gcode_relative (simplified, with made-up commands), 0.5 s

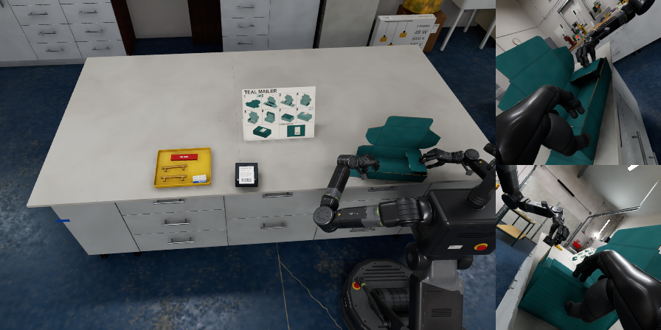R 474 -106 76, 9 71 -70, 8 69 72, 42, tips 15 18 125, 24 75 126, 6 75 125, -10 40 66, -21 39 60. L 419 200 95, 14 -36 -92, -37 84 -39, 33, tips 15 -23 125, 24 -71 125, 6 -71 126, -10 -40 66, -21 -39 60. Base. Camera -690 865 1466, 65 -2 -76, -3 -100 0

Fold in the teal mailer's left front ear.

T1 G91 G1 X-0.2 Y0.5 Z0.2 A0.0 B0.0 C0.0 S27.0
T1 M100 (index) 0.0 1.0 -1.0
T2 G91 G1 X-15.5 Y41.8 Z-44.1 A-5.3 B-2.9 C-17.7 S33.4
